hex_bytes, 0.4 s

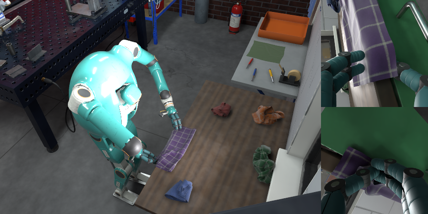R -91 1332 917, 85 46 -26, -1 50 87, 0, tips 0 -1 140, 12 3 143, -12 5 144. L 51 1304 1133, 31 43 -85, -16 90 40, 32, tips 0 27 143, 12 -23 144, -12 -23 144. Base. Camera 2078, -3 70 71, 100 4 0

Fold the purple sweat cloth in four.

800800800800800800FFF8008008008008008008007F280380080080080080080092480095C86F80072083A80072083A800800800
